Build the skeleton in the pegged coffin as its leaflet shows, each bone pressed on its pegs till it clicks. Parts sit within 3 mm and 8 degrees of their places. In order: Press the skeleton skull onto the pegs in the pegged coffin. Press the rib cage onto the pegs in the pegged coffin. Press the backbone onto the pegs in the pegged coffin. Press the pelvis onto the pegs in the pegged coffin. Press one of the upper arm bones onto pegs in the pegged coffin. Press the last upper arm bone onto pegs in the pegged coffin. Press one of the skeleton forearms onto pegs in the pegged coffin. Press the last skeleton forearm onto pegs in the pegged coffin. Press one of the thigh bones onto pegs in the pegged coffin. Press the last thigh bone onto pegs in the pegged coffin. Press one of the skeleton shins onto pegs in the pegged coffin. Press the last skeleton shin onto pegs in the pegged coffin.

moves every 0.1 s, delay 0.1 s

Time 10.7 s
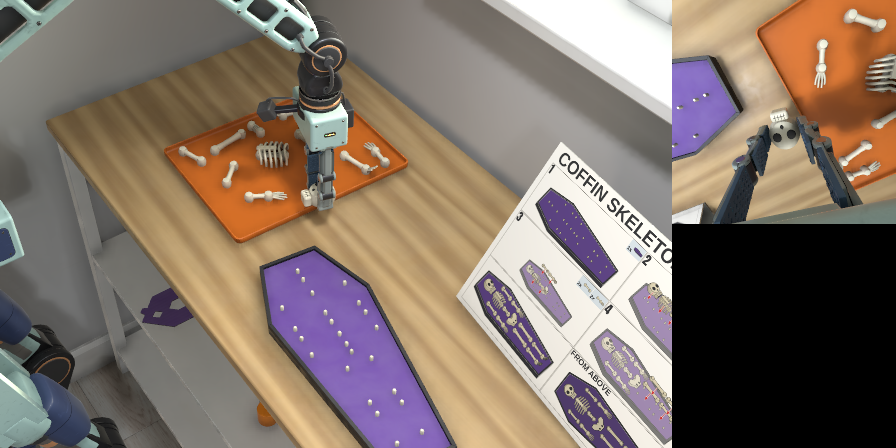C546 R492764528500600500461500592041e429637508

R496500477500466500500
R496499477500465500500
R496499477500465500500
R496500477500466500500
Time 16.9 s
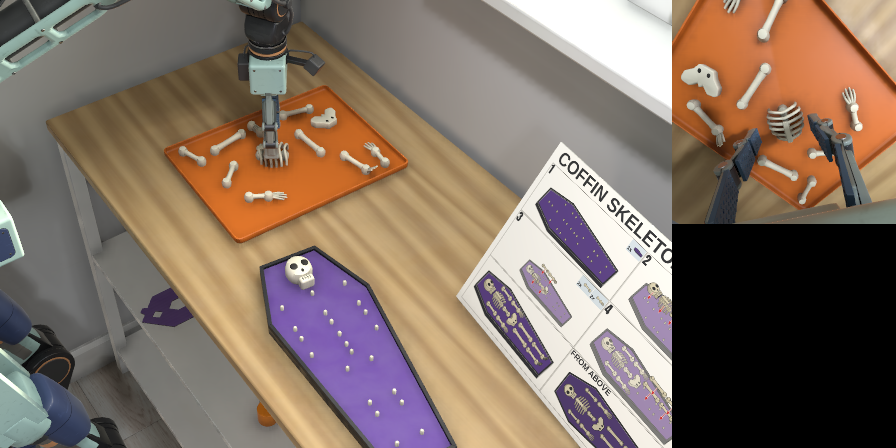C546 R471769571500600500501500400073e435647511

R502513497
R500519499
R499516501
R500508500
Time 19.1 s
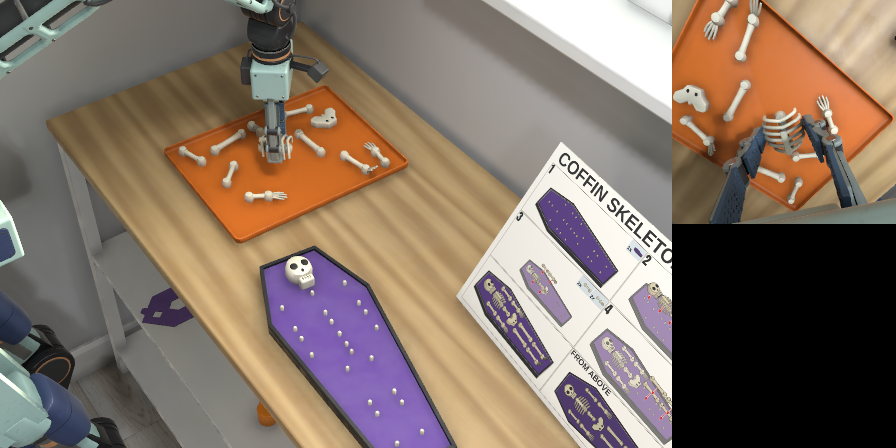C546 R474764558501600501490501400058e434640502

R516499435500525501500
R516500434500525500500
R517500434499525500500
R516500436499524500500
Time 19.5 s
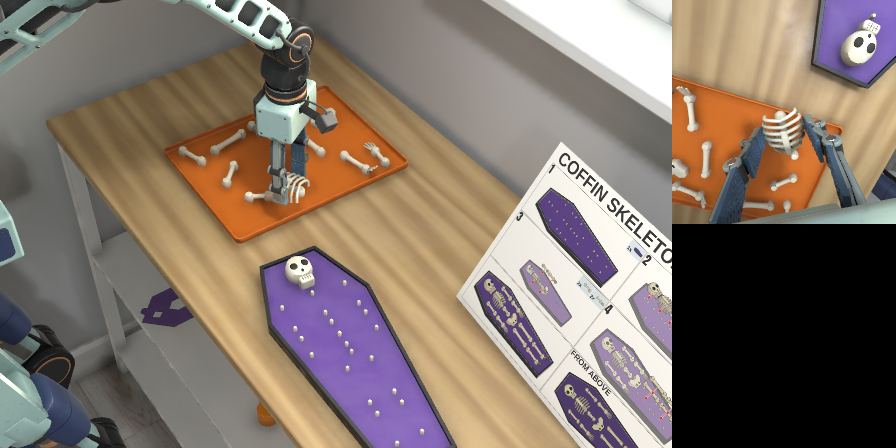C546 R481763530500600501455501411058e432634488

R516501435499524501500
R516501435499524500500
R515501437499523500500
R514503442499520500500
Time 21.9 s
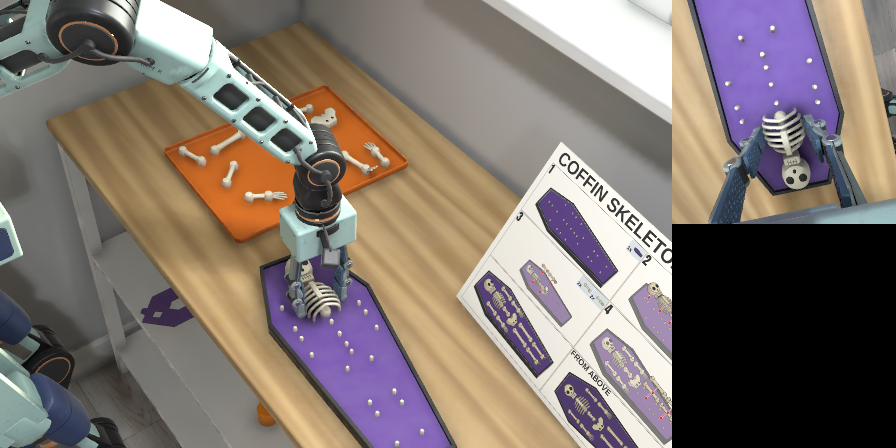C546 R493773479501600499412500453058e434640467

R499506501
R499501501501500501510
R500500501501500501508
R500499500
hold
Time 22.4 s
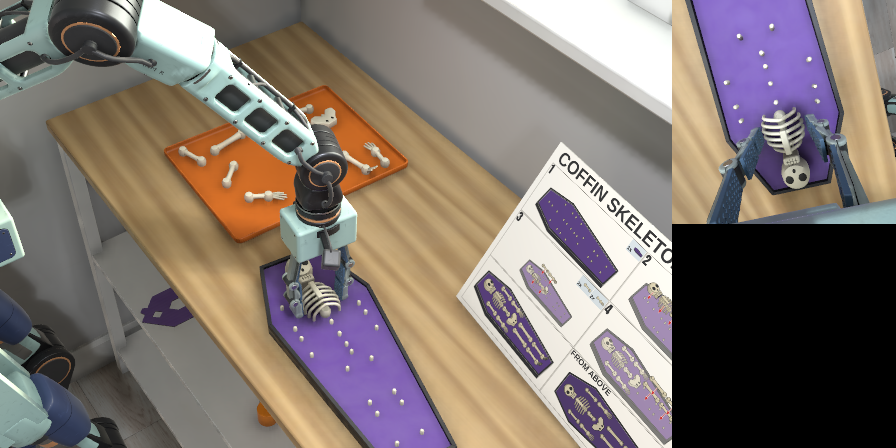C546 R493773480500600500412500453066e434640466

hold
R501499500
R500497500
R500491500
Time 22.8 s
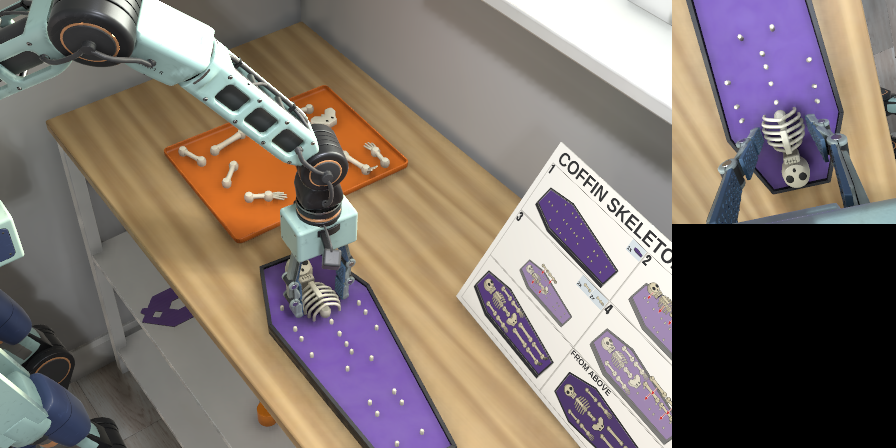C546 R493773480500600500412500453066e434640466

R499484502500500500460
R496480513500499500460
R492480528499498500461
R489487545499498500500
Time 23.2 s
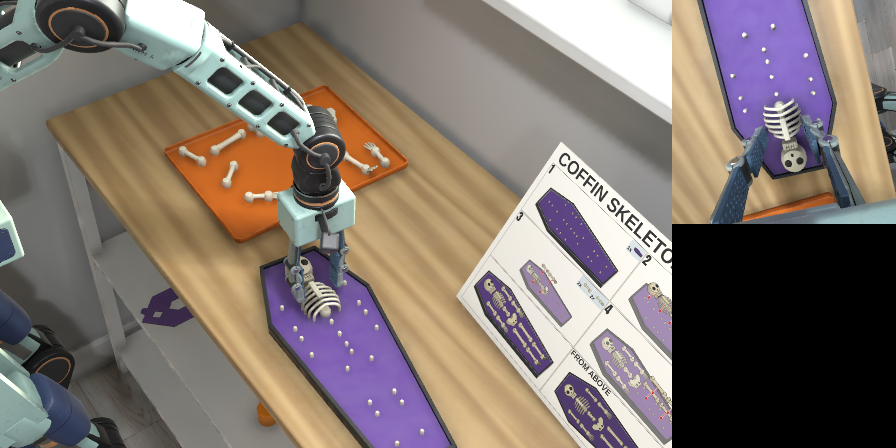C546 R492766483500600500412500452046e431636467

R486495554500497500500
R484499559500496501500
R484500559500496501500
R483501561500495500500
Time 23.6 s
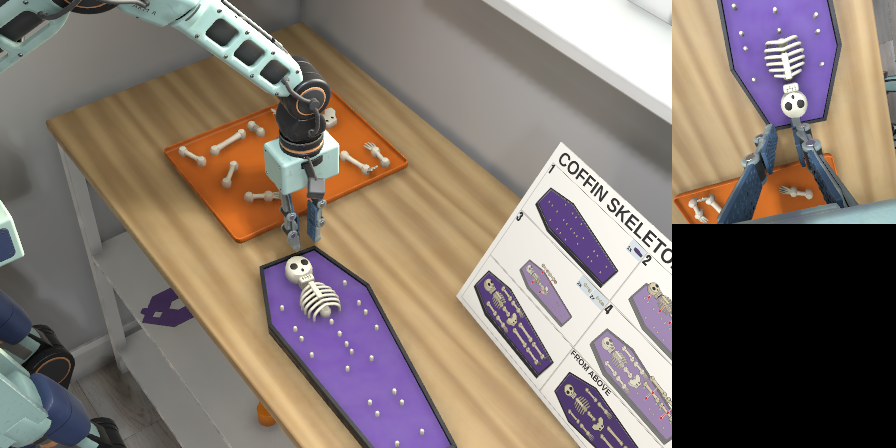C546 R485763510500600499415500447024e430632483

R483500559500495500500
R483500559501496500500
R483500560501496500500
R484500560500496500500
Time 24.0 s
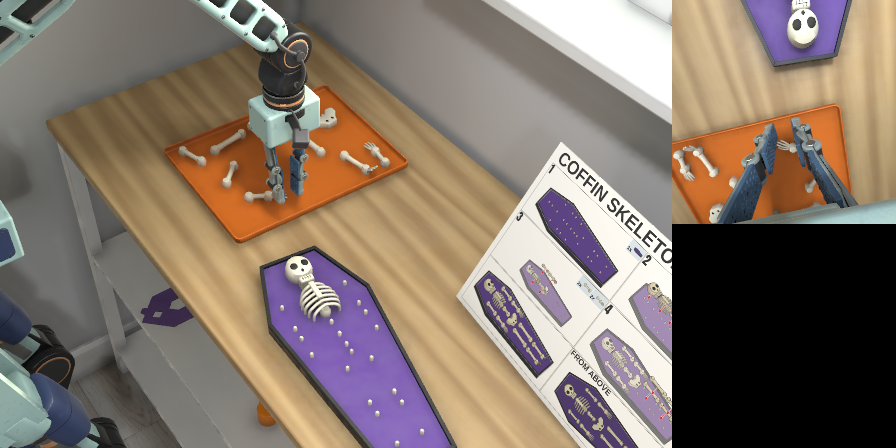C546 R478763533500600500418500442024e429632494

R484500562500496500500
R483501561501496501500
R483501559501496500500
R484500560501495500500
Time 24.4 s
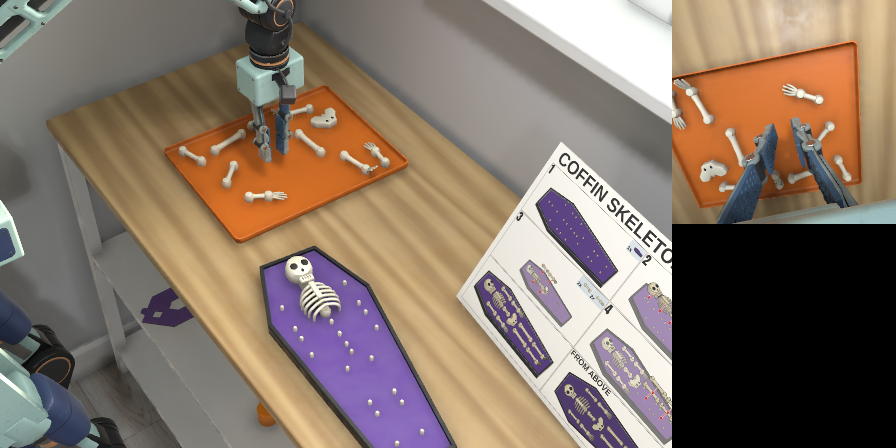C546 R471764559499600500422499438024e429635508

R484502558500496500500
R486509551500497500500
R489515539
R494519523501499500500
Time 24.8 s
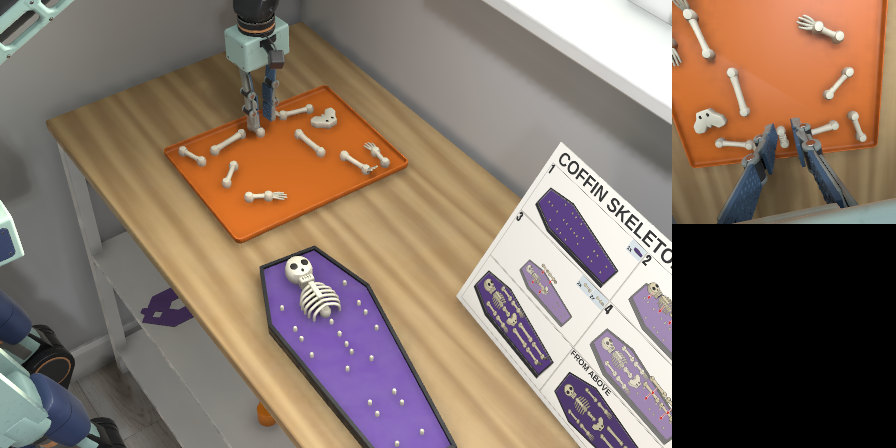C546 R465766583499600499426499433024e427643523

R498519510
R500512502
R500504500
hold
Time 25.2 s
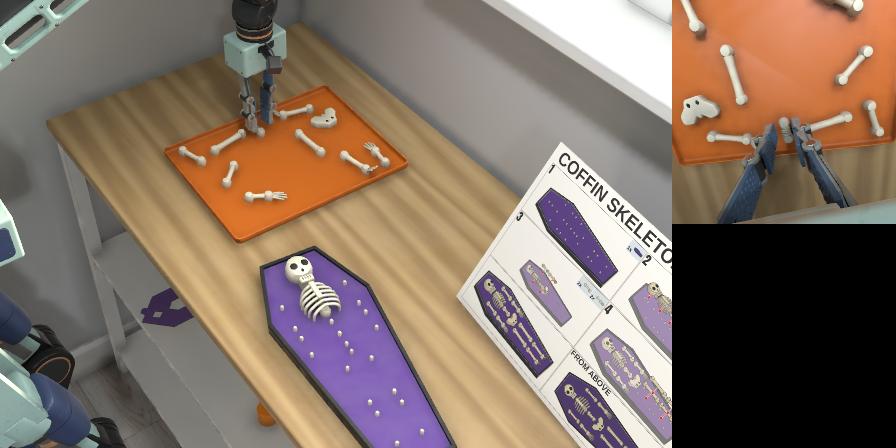C546 R464772587499600499426499433024e427649529

hold
R501501499
R502503497501499499500
R501509497
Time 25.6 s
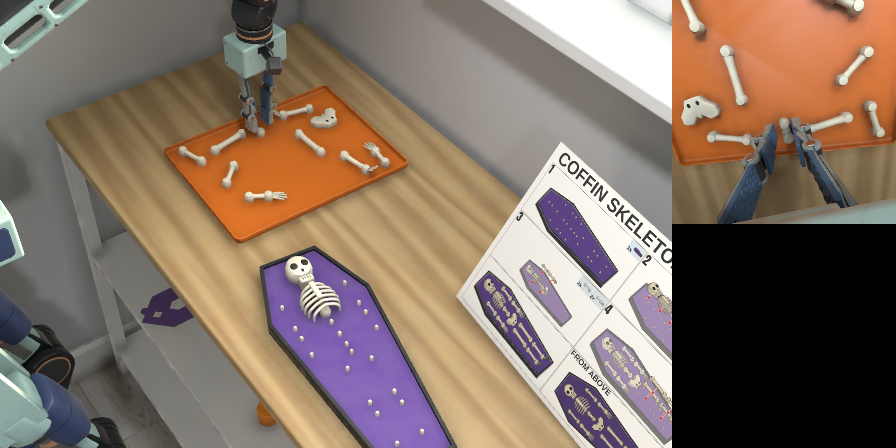C546 R464773587500600500426500433024e427649529

R500514498
R500511500
hold
hold
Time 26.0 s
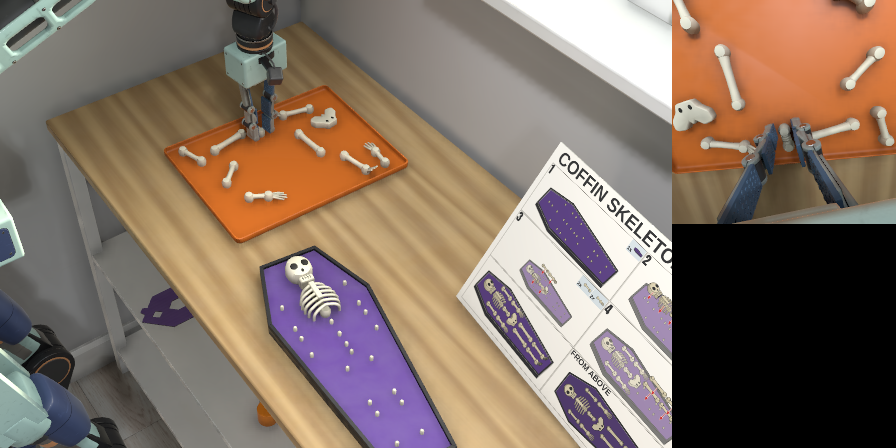C546 R464777586500600501426501432024e428651529

R500500500500500500487
hold
hold
hold
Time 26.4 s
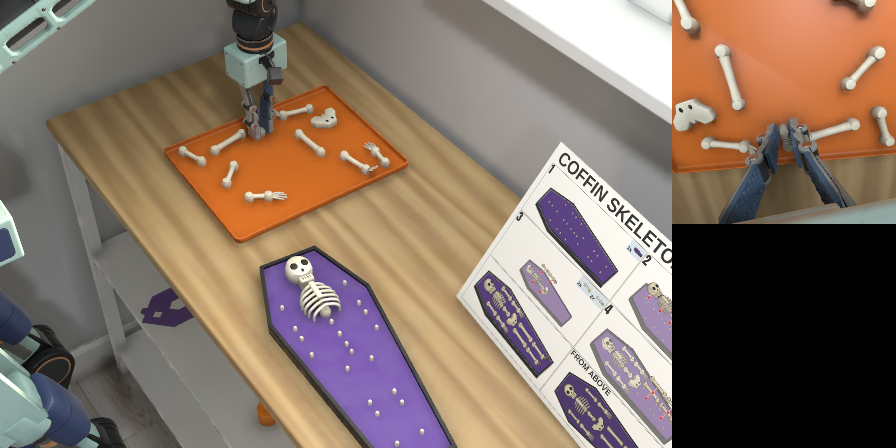C546 R464777586500600501426501432017e428651529

hold
R500500500500500500493
R500500500500500500504
R503499501
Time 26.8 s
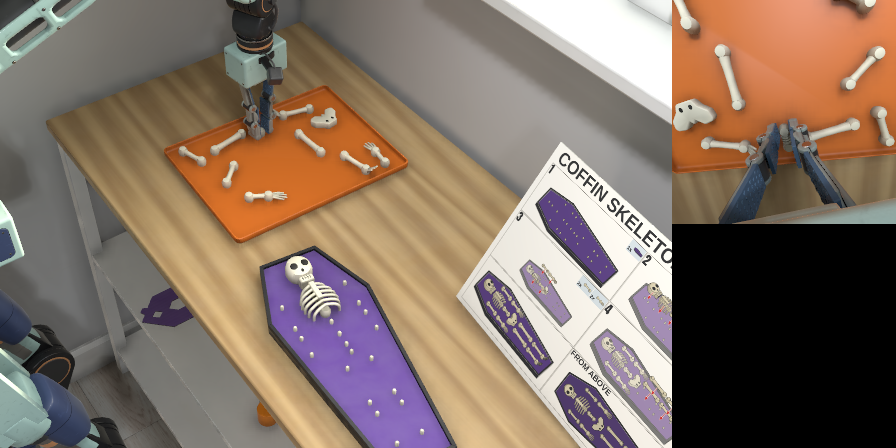C546 R464777586500600501426501432016e428651529

R506499502500500500510
R505499501500500500507
hold
hold
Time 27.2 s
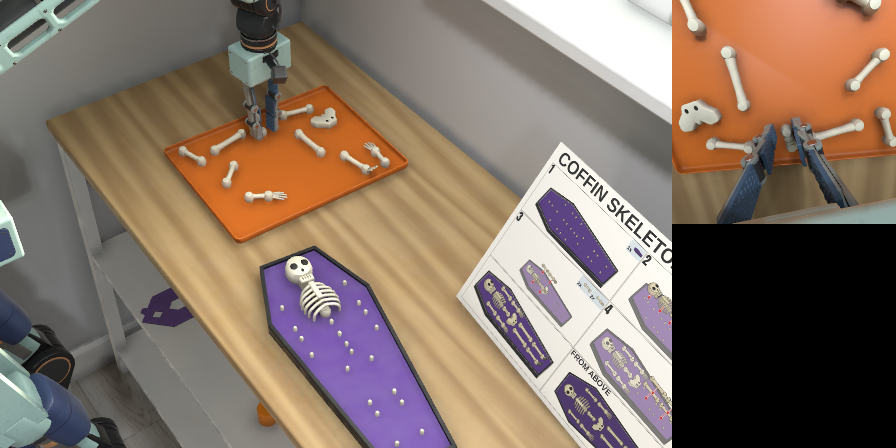C546 R466776587500600501426501432023e429652529

R500499500
R500493501
R499486501
R496488505
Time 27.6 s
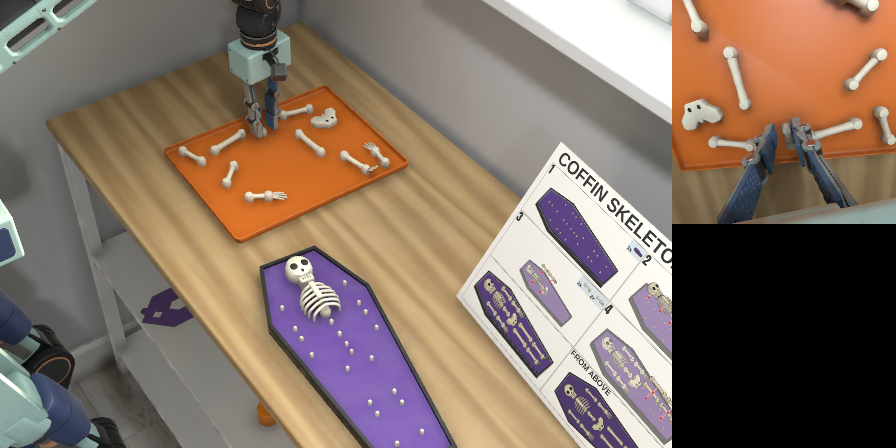C546 R466774587501600501426501432023e429651529

R493495509499500500503
R495499508499500500503
hold
hold
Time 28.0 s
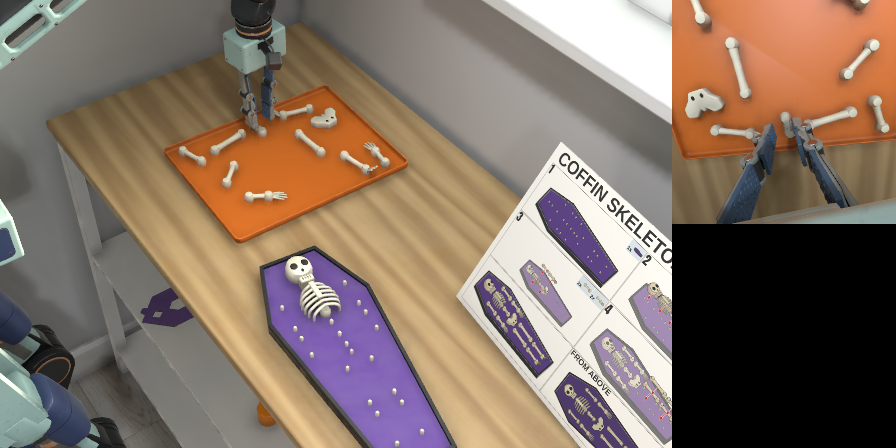C546 R464772590501600500426500432026e427650530

hold
hold
R502502495500498500497
R503504490500496501500
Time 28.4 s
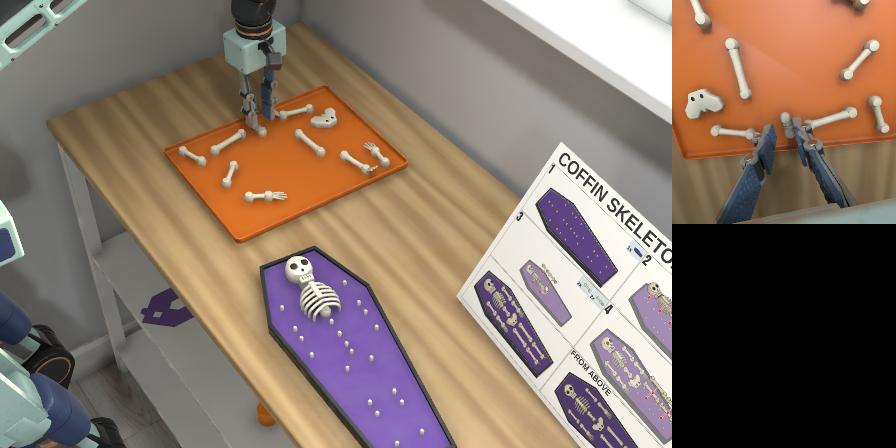C546 R464772589501600500427500432025e427650530

R502510492
R501515497
R500511500
R500504500
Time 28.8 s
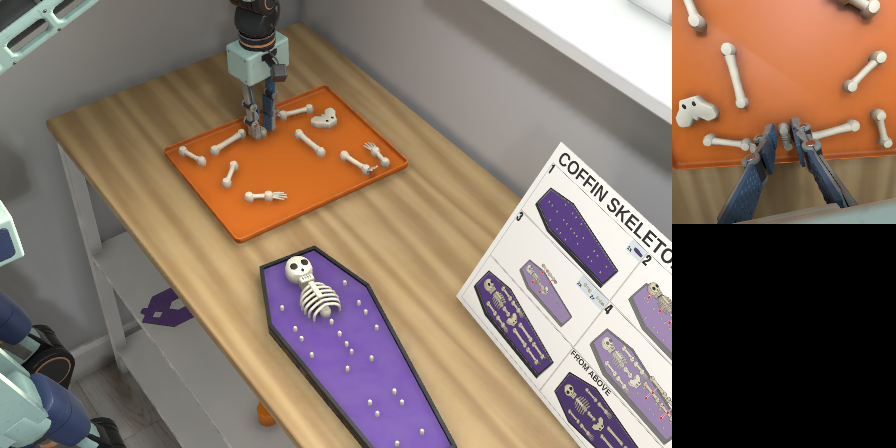C546 R465777587500600500429500430023e429652529

hold
R500500500500500500487
hold
hold
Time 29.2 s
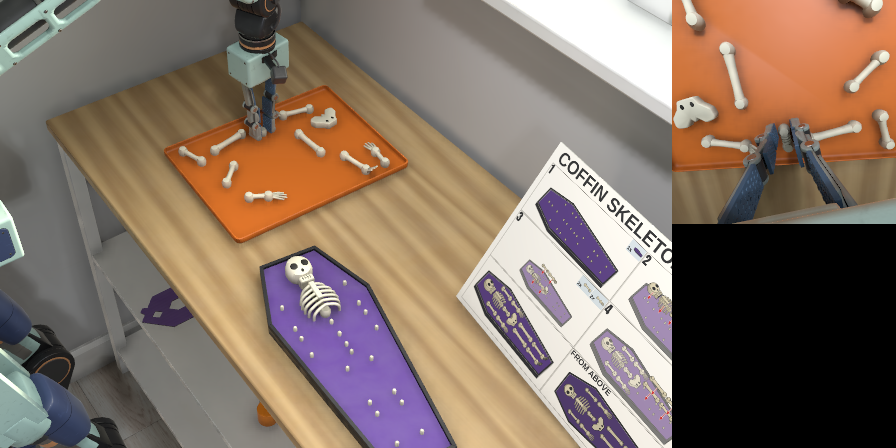C546 R465777587500600500429500430017e429652529

hold
hold
R503499501500500500493
R505498502500500500510
R504499502500500500507
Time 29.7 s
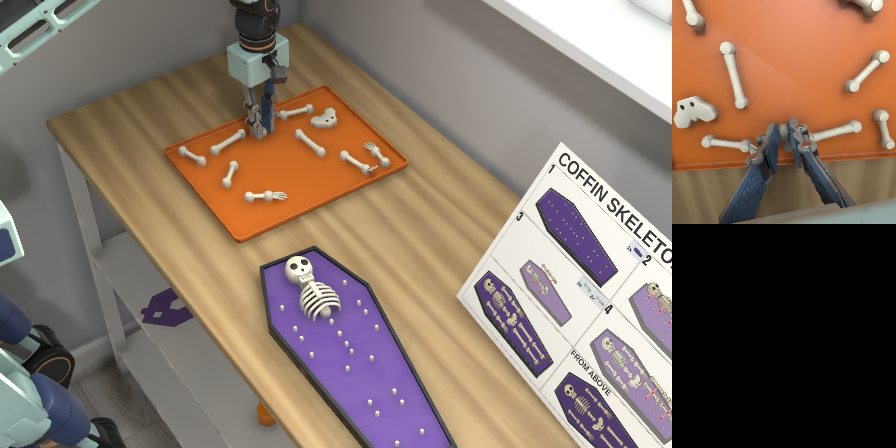C546 R465777587500600500429500430016e429653529

hold
hold
R499499500
R500492500
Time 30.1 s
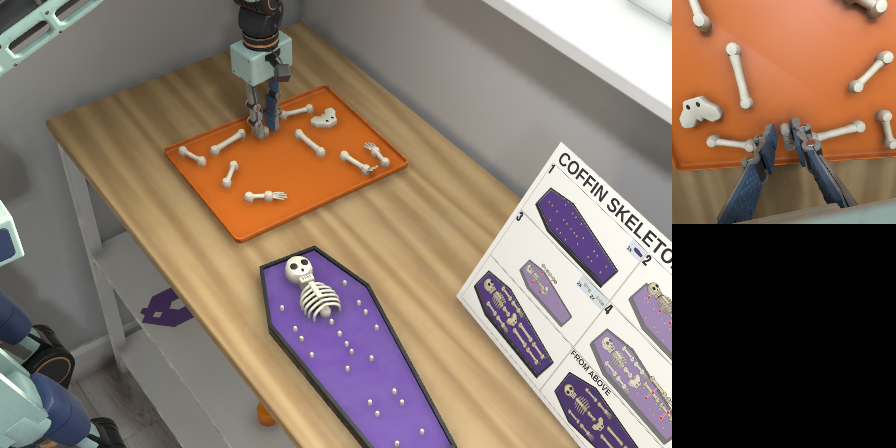C546 R466776587500600500429500430023e429653529

R500486501500500500503
R496488505
R493495508
R494499507
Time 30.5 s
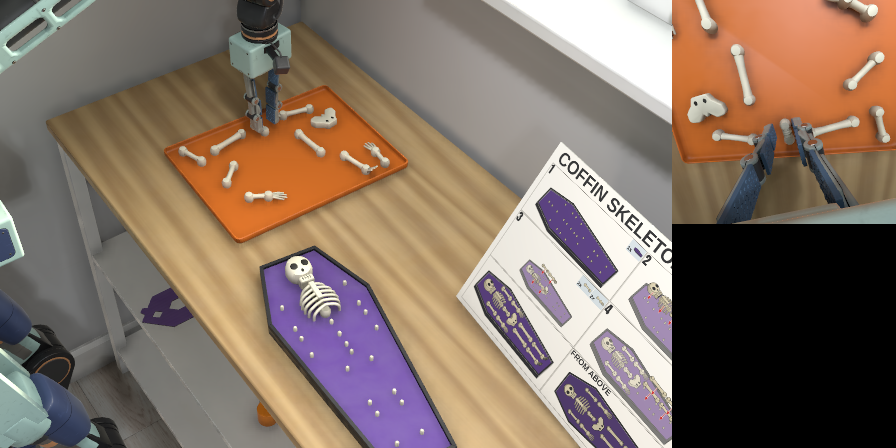C546 R466772588500600500429500430026e428651529

hold
hold
hold
R500508499
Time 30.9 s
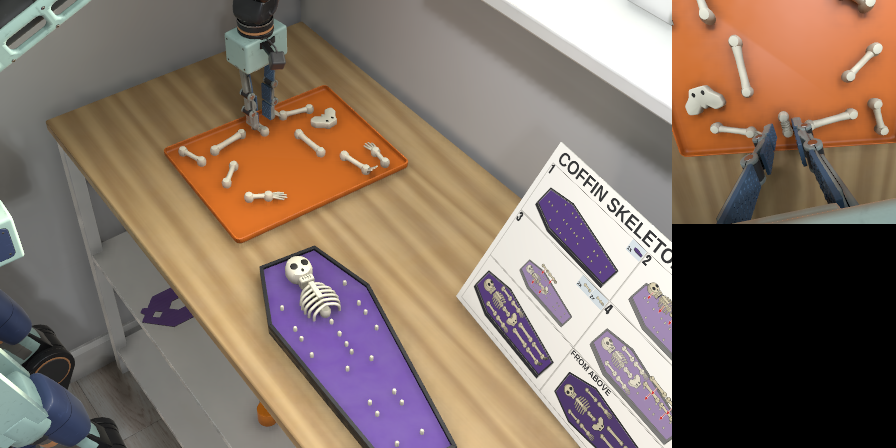C546 R464772590500600500429500430026e427651530

R499515498
R499513499500499499500
R500506500
R500502500
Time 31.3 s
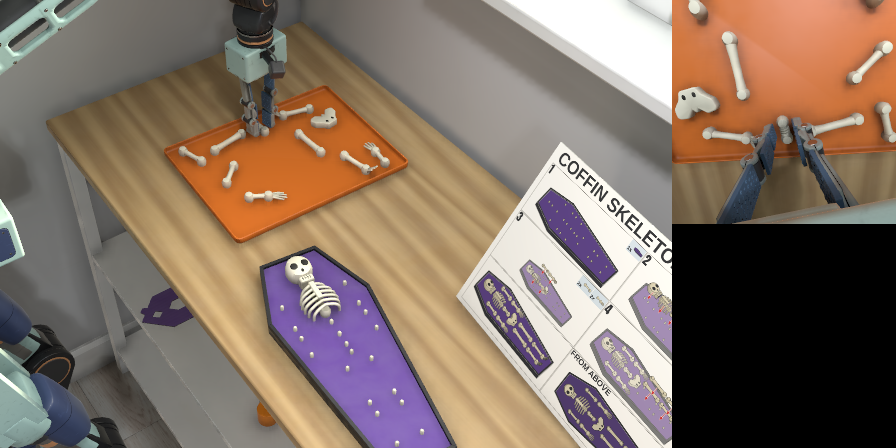C546 R464777590500600500430500429026e428653531

hold
R500500500500501500473
R500500500
hold
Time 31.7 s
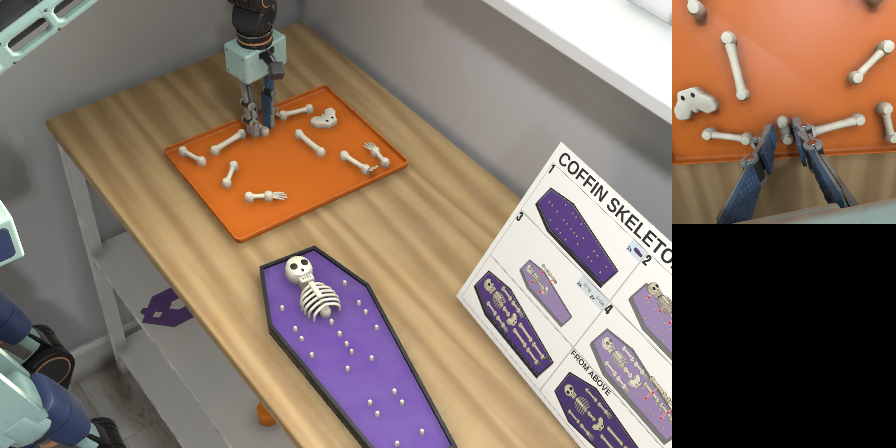C546 R464777590501600500429500430022e428653531

hold
hold
hold
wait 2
R500492500
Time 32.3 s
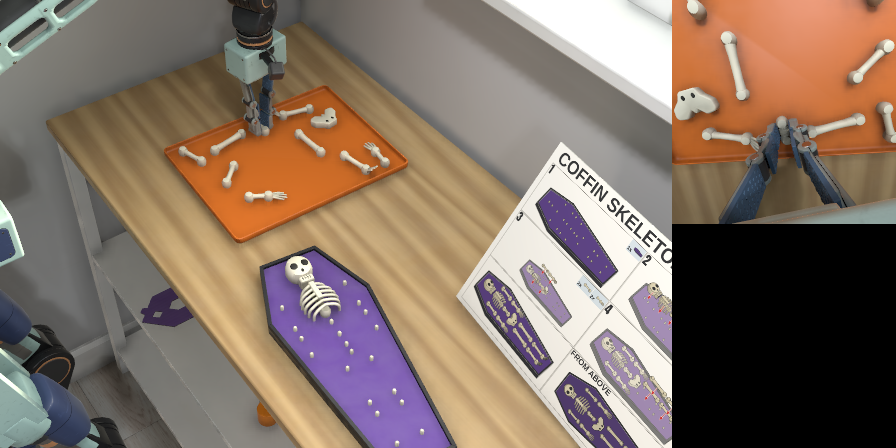C546 R464777590501600500429500430016e428653531

R501482498
R503473490
R506471478e501477476
R512477461500502501500e504476467
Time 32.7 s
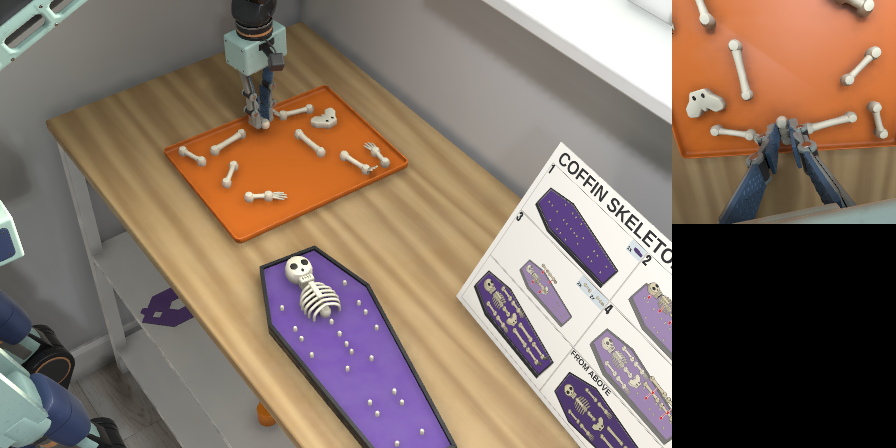C546 R465770588501600500429501430016e427648528

R516487447500504501500
R518494441500504501500
R517498440500504501500
R518500438500505500500
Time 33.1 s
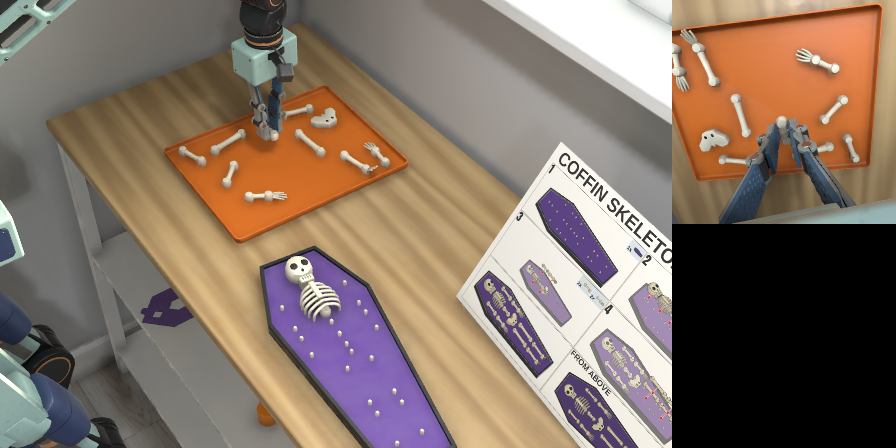C546 R472763564501600501425501433016e429637509

R518500440499505500500
R517500440499505500500
R518500438499505500500
R518500438499505500500
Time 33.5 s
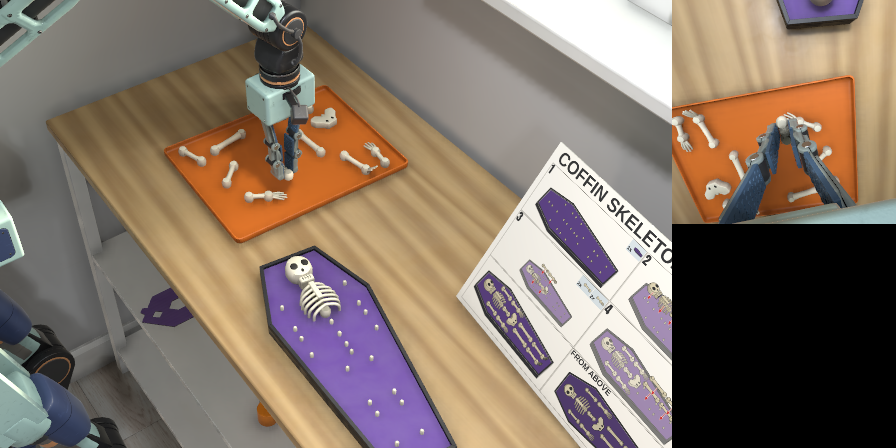C546 R478763541501600500421501438016e430634498

R519500439499505500500
R518500439500505500500
R518500438500505500500
R518500438500505500500
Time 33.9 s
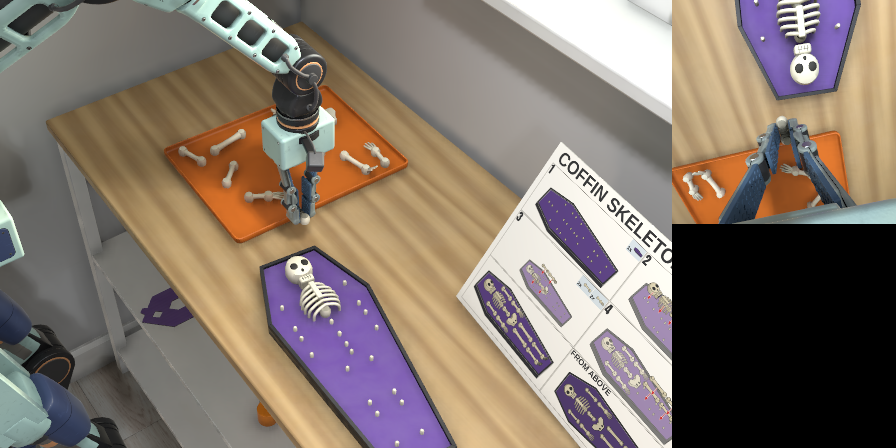C546 R486763514500600500417500444016e431633484

R518500440499505500500
R518500440499505500500
R517501442500505500500
R516505446
